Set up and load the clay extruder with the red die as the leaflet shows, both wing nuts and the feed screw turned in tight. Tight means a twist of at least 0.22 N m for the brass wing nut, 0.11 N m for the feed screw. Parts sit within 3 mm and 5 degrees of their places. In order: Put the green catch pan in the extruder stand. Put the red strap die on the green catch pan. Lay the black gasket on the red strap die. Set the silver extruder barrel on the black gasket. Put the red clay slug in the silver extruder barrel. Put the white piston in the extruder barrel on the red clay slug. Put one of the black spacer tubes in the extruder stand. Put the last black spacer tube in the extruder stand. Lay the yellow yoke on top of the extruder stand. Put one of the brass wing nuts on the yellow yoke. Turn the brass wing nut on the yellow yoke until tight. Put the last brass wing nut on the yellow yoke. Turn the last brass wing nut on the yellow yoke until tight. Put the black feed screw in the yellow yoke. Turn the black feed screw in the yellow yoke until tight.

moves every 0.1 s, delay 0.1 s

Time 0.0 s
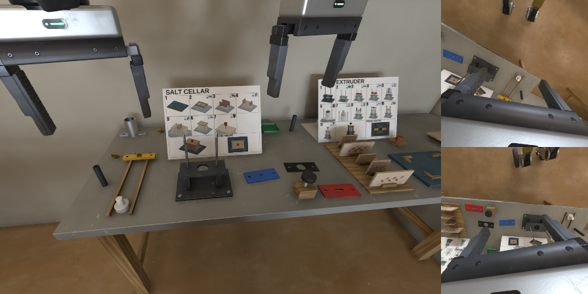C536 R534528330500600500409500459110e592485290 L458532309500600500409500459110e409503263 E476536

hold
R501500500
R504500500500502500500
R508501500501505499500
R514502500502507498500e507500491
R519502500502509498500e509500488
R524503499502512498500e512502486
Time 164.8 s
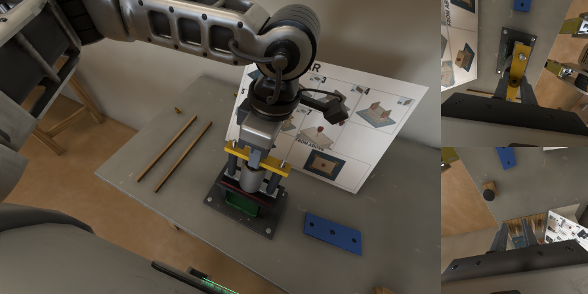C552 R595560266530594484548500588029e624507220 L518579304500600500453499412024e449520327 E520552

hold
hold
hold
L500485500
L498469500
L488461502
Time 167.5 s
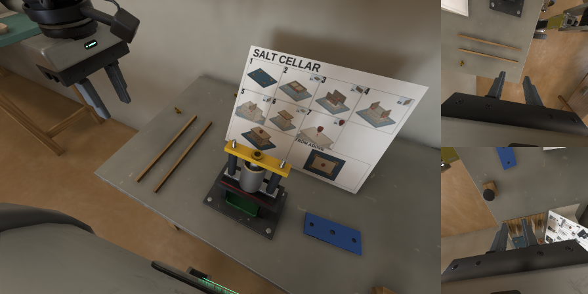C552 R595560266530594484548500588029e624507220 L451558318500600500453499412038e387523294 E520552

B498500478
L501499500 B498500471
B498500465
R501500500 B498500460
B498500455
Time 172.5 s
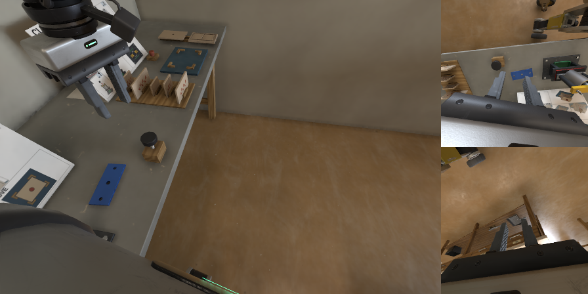C552 R595560266530594483547501588029e624507219 L451558318499600499453499412038e386523293 E520552

R498499498 B450497561
L499500499500499500500 B448497565
B450497563
B455498556
B465498545
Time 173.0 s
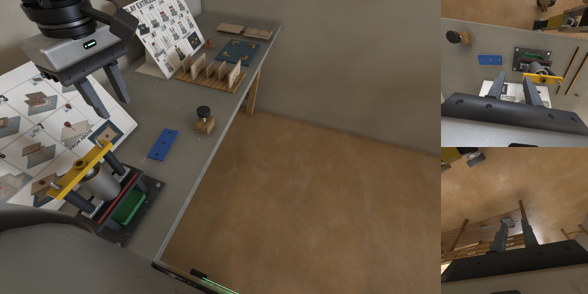C552 R595559266530594484548500588029e625507220 L451558318500600499453499411038e387523294 E520552

B477499530
L502500502 B490500513
R502501501 L503501503
L502501502
hold
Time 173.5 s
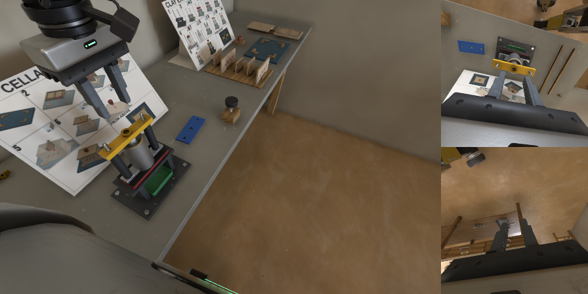C552 R595559266530594484548500588029e625507220 L452558318500600500453500412038e387523294 E520552

hold
hold
hold
L493488496500497500500
L484477490500494500500
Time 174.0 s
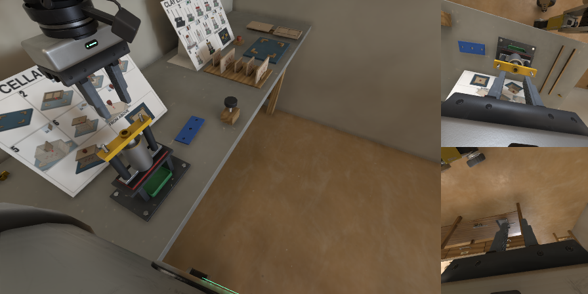C552 R595560266530594484548500588029e624507220 L452558318500600499453499412038e387523294 E520552

L471479484500490500500
L460488480500487500500
L454498479500485500500
Re500500500 L453505481500484500500e480511442
L452509484499484500500e485503436
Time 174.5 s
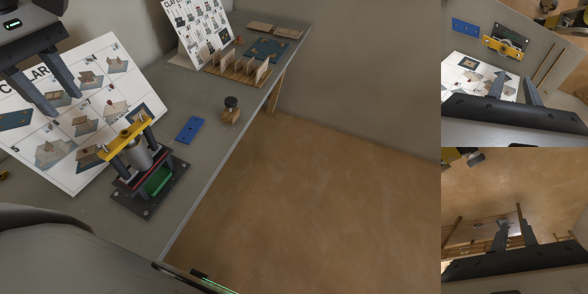C552 R595560266530594484548500588029e625507220 L434550309500600500472500404038e378527277 E520552

Re499497500 L451511487499485501500e492494433
L451514490500484501500e499486436
L452515492500484501500e505478441
L452516495500485500500e509475451
L452518497500485500500e509483466
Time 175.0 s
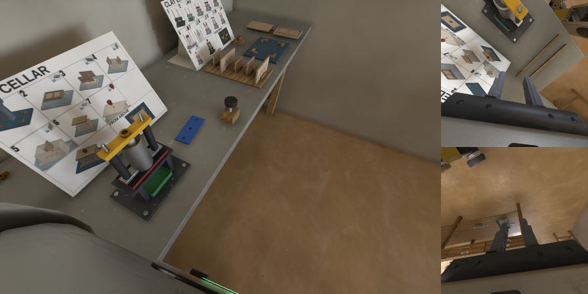C552 R595559266530594484548500588029e624507219 L408557302500600499503499400038e375522242 E520552

L452519500501484501500e506495479
L453521502501484501500
L454523504500485500500
L455524506500485500500
L456525509500484501500
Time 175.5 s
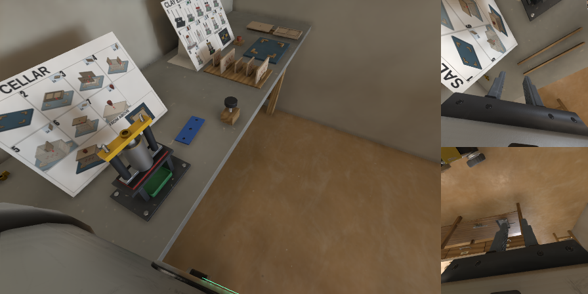C552 R595560266530594484548500588029e624507220 L381568302501600499532499405038e378518231 E520552

L457527511500484501503e495508515
L459528513501484500500
L461529515501485500500
L462531516500485501500
L464534517500484501500
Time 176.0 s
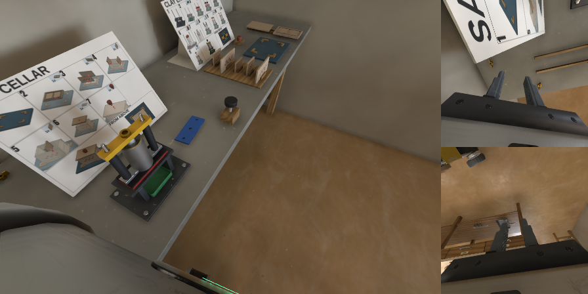C552 R595559266530594484548500588029e624507219 L357582307501600500559499419041e376520238 E520552

L467537518501484500500
L471539519501485500500
L477542518500485500500e499516538
L482544516500485500500e502516537
L489539512501488501500
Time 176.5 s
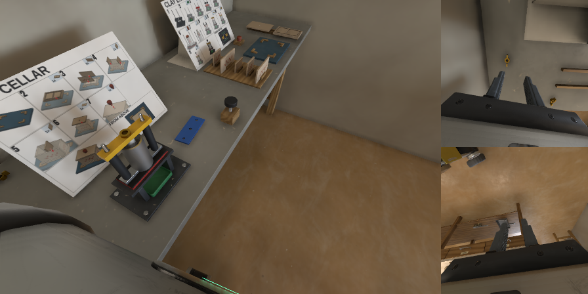C552 R595559266530594484548500588029e624507219 L339603315501600499580499440041e374527257 E520552

L495531507501492501500
L499517505
hold
hold
L501500501
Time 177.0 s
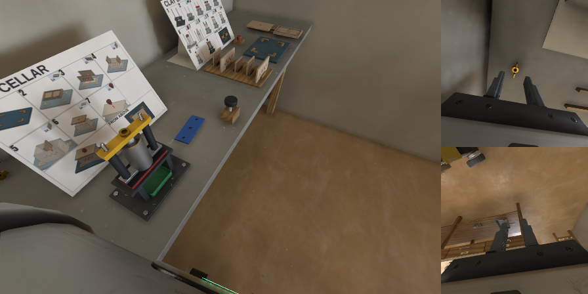C552 R595559266530594484548500588029e624506219 L335616318500600500587500451041e375529267 E520552

hold
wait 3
L501500501
hold
hold
hold
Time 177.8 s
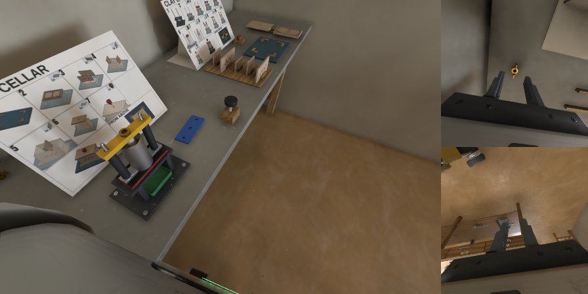C552 R595559266530594484548500588029e624506219 L335616319500600500587500451041e375529267 E520552

L501511502500501500500
L503522503
L502524503500501500500
L500520501e507502523
L499511500
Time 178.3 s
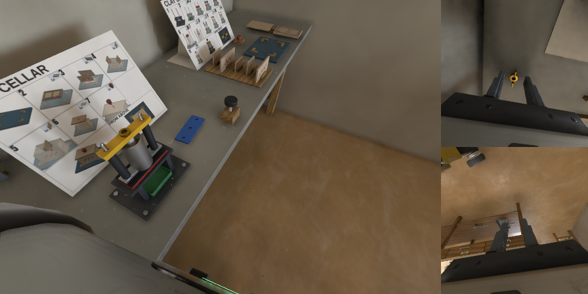C552 R595559266530594484547500588029e624507219 L336624320500600500586500450041e377531273 E520552

hold
L500501499
L500500500500500500460
L500500500
hold
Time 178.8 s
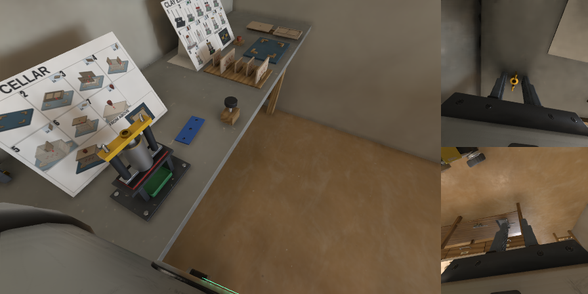C552 R595560266530594484548500588029e624507220 L336627320500600500586500450018e378532277 E520552

hold
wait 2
L500487500
L501471500
Re500501500 L500458500e493489473
L500451500
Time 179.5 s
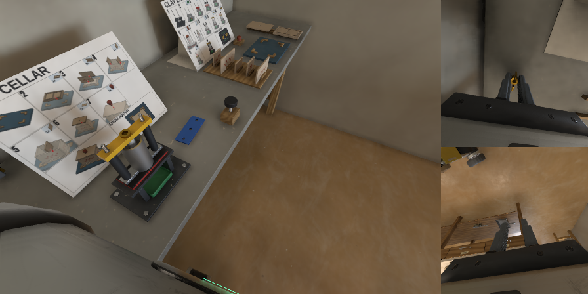C552 R595560266530594484548500588029e624507219 L336621320500600500586500449015e376530271 E520552

L500448500
L500447500
L500448500
L501448500
L502448500e499495496
